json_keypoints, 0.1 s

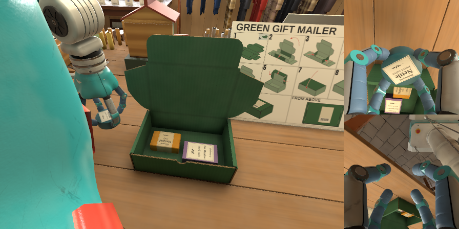R 329 -215 209, -1 20 -98, -71 69 15, 45, tips 0 -29 124, 29 0 123, 0 29 123, -29 0 123. L 167 409 117, -1 0 -100, -14 99 1, 49, tips 0 31 123, 31 0 123, 0 -32 123, -32 0 122. Base. Head 55 42. Camera 123 69 395, 43 61 -67, 82 -57 0
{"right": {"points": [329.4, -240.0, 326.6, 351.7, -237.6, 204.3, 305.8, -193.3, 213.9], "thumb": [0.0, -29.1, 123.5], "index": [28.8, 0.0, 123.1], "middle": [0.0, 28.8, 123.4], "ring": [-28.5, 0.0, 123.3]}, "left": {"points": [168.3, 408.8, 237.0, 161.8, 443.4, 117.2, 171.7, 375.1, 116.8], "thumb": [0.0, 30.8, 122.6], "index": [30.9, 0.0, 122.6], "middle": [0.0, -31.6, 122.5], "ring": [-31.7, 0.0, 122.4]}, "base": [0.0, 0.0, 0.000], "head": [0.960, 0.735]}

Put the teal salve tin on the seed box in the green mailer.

{"right": {"points": [329.9, -240.1, 326.3, 352.1, -237.7, 204.1, 306.1, -193.3, 213.7], "thumb": [0.0, -29.2, 123.5], "index": [28.9, 0.0, 123.1], "middle": [0.0, 28.4, 123.1], "ring": [-29.0, 0.0, 123.0]}, "left": {"points": [209.6, 369.3, 236.8, 205.0, 396.8, 117.0, 210.9, 342.7, 116.7], "thumb": [0.0, 13.7, 116.2], "index": [8.1, 0.0, 113.4], "middle": [0.0, -7.1, 113.3], "ring": [-7.7, 0.0, 113.4]}, "base": [-0.3, 0.1, 0.000]}
